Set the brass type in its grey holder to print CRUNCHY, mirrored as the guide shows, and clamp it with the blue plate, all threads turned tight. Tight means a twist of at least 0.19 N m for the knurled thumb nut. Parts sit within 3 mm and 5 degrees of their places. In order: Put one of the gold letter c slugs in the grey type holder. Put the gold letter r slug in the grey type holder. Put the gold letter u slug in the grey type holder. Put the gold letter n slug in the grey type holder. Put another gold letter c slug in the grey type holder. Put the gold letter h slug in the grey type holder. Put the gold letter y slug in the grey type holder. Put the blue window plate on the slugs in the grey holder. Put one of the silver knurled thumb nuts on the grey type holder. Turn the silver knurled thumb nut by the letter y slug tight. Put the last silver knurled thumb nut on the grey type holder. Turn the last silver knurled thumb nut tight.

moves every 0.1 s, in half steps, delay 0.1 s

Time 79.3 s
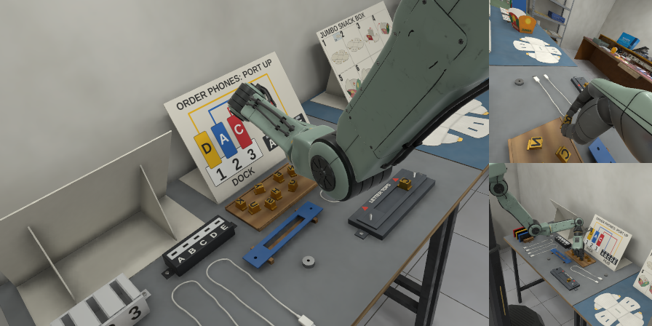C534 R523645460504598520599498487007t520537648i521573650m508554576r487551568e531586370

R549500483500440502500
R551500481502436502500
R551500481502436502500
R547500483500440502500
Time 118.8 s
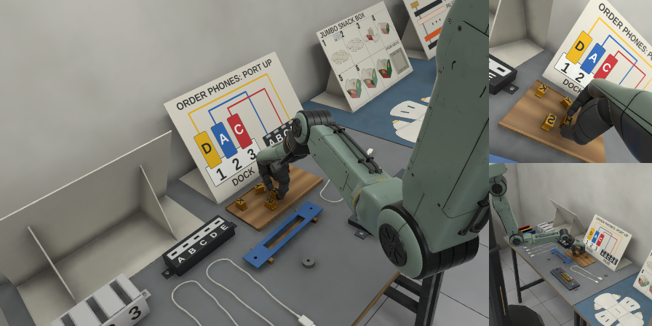C534 R499655449498600503440496580009t520536649i521575650m508552590r487549579e549598344

Rt500503499i500497499
Rt501506498i501494498m500500498r500500499
Rt501510497i501490497m500499496r500500496
Rt502511497i502490497
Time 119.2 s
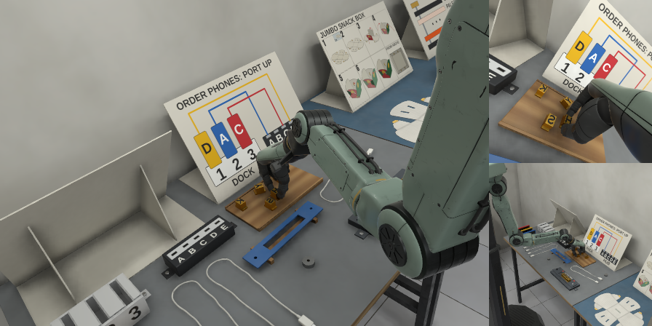C534 R499655449498600503440496580007t519537649i521574650m508553589r487549579e549598344

Rt502512497i502489497m500500496r500500496
Rm500500496r500500497
Rt501511497m500500496r500500497
Rm500500496r500501497
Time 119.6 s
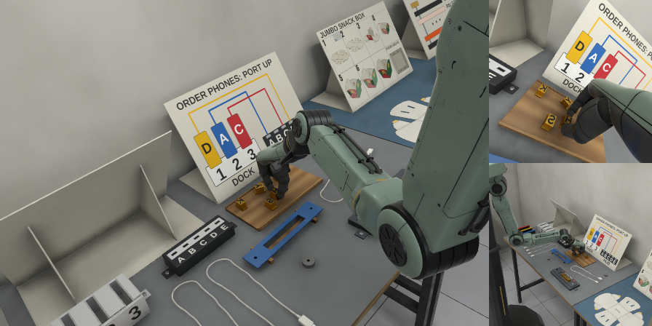C534 R499655449498600503440496580006t520538649i521574650m508552584r487549574e549598344

R500492500
R500482498m500500496r500501497
R502468498
R502454498m500500497r500501497
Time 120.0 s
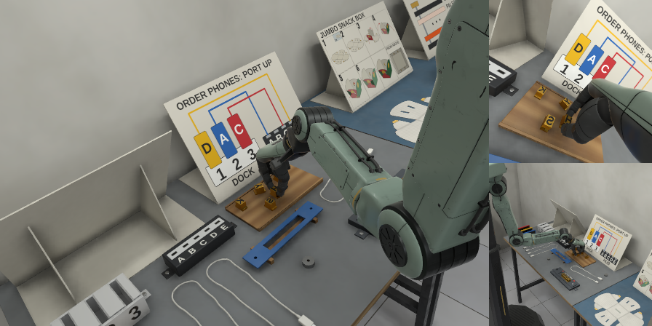C534 R499653449498600503440496580006t520538649i521574650m508552579r487550570e549598344

R515456496m500501498
R536474489498498498500
R564492479496496497500m500502498r500501499
R589498470494496497500
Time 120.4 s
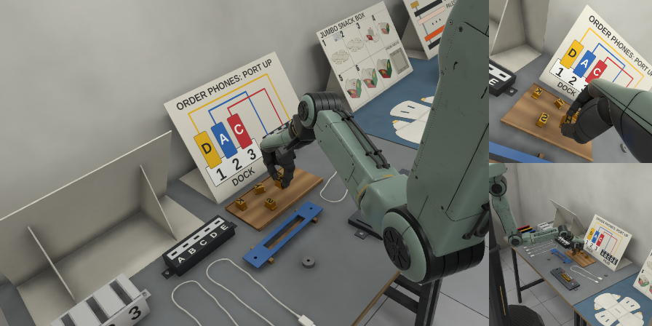C534 R505646447499600502440497580006t520538649i521574650m508553577r487551568e550598343

R606500465493496495500
R610500463493496495500
R613500462493496495500
R612500464495496493500
